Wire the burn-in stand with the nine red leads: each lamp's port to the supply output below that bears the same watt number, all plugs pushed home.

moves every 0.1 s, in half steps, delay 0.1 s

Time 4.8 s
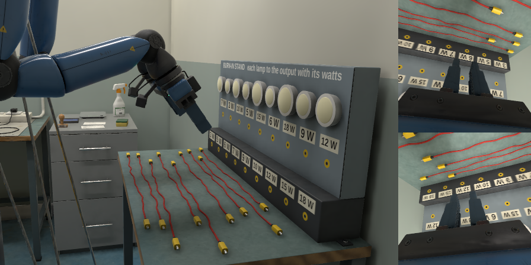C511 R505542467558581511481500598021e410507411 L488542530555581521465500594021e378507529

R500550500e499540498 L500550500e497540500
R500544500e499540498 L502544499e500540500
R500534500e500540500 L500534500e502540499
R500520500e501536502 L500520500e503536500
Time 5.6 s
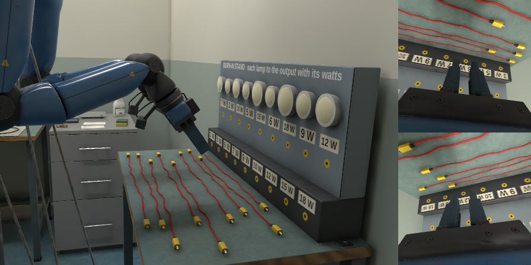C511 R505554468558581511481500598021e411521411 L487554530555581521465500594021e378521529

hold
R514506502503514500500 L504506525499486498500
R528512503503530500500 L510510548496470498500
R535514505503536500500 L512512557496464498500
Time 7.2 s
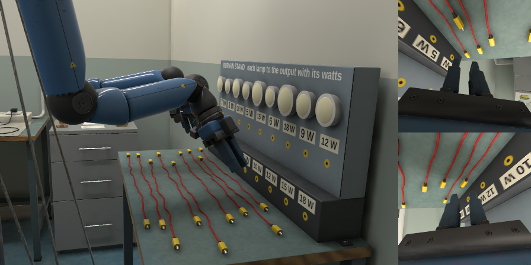C511 R528566469551580469564489576021e437521434 L496563571527581553406511531021e401523527

R523522490505536496500 L514522547499466496500
R521524488503534498500 L516528546499464496500
R522524485502534496500 L515534542499464496500
R522524485502534496500 L517538538501466494500
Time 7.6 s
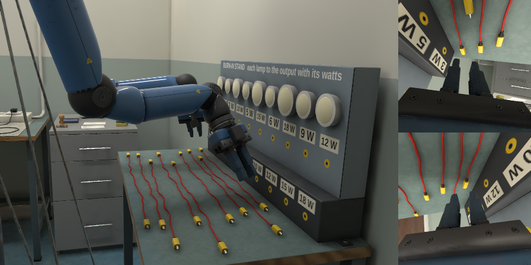C511 R533571467543580458582486556021e445519440 L499569582514580558401514505021e411521530

R520522487502532496500 L517536535502468496500
R511514491502520499500 L509522521500480497500
hold
L499498498
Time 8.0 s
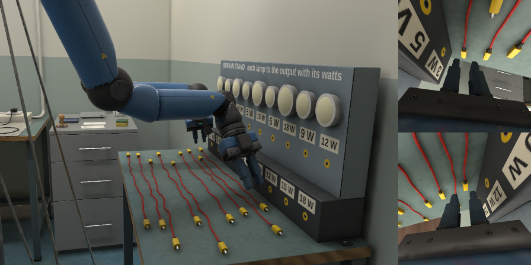C511 R537576464535580451591484539021e453515445 L502575588505580560402516486021e422519533

hold
R500498500
hold
R508508497 L502508506
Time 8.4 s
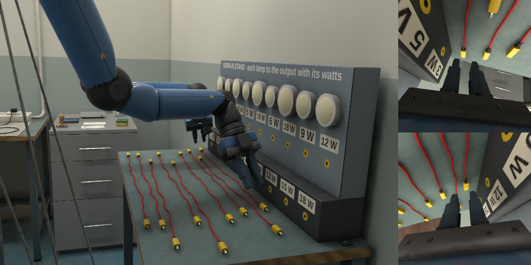C511 R537575464536580452590484539021e453515445 L502575587505580560402517486021e422519533

R515520490 L507520515
R520528487 L509528521
R519530485502500499500 L509530521
R514530486 L505530519
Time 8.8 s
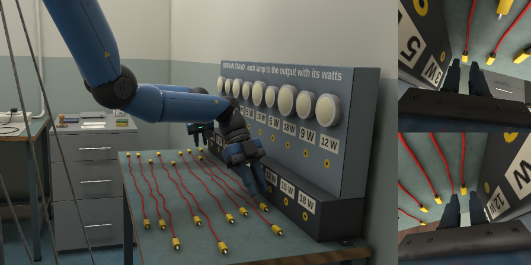C511 R540580462536580452590484540021e455514445 L504580591505580560402517486021e424518534

R510528490 L503528513
R499520493498504504500 L494522505499496506500
R485512494494512512500 L483510498498488514500
R475506494492516519500 L477502493496484521500
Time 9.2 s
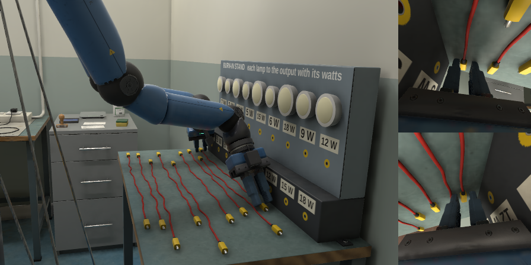C511 R541585460533580450592486537020e459513446 L503585593501580560402514484021e428516536

R469506494493518521500 L474504490495482522500
R475506494495514517500 L481502492495486517500
R488504497497508510500
hold
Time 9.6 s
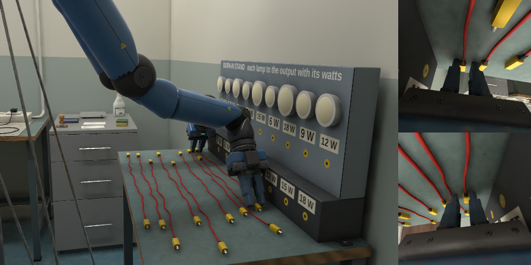C511 R537586459517581444596499528020e465509450 L499586592484581557404500473021e435513538

hold
R496502498501500502480 L499500498500500500479
hold
L500500500
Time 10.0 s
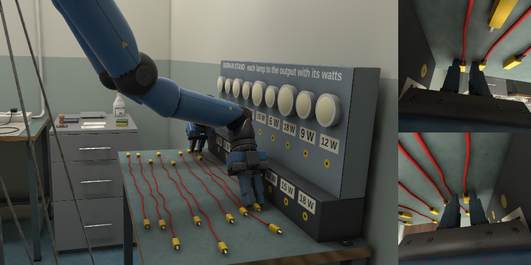C511 R536586459516581444596500527019e466508451 L498586591484581556404500473021e435513538

hold
hold
hold
R494488499 L495486497
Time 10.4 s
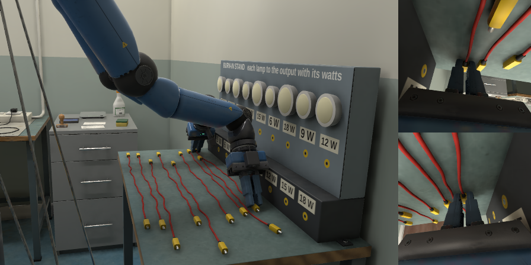C511 R536586459516581444596500527011e466508451 L498586591484581556404500473011e435513538

R482462499 L485462491
R479456499 L481458489
R486476498 L488476494
hold
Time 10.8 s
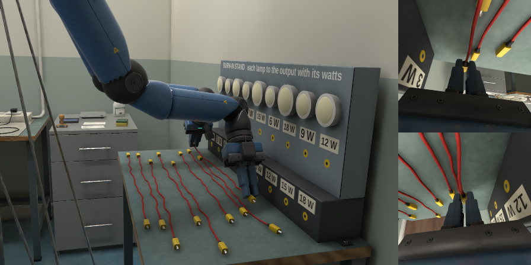C511 R533579459516581444596500527011e460512448 L496579590484581556404500473011e430516536

hold
L503502500
hold
hold
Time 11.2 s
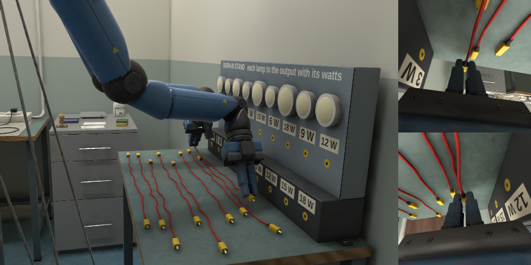C511 R533579459516581444596500527011e460512448 L496579590484581556404500473011e430516536

R488482504500484500500 L494480487500514500500
R478468507500468500500 L490462475500530500500
R471466508499464498500 L486458470500536500500
R471466508499464498500 L488458469500538500500
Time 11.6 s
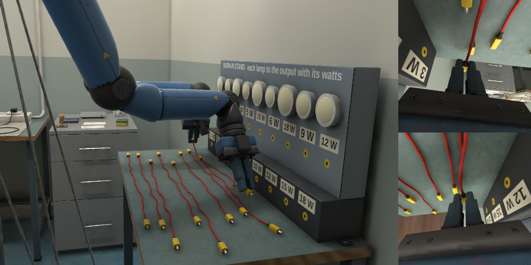C511 R530575460524581447591500541011e454515445 L495574586492581558401500487011e424518534

R473466511500464500500 L491460466500538500500
R478468515500464500500 L495464465501536502500
R481470518500462500500 L501470463501536502500
R482470519500462500500 L502472460500536500500
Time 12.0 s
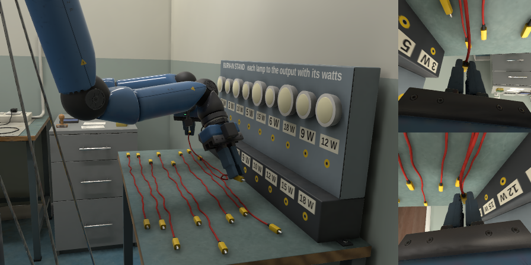C511 R525568463538581456576499565011e443520438 L493566579508581558401499515011e411521530

R482472522500464500500 L502472458500536500500
R481472525500464500500 L504472456500536500500
R484478528500464500500 L508476458499536498500
R487486528500464500500 L513478459499536498500
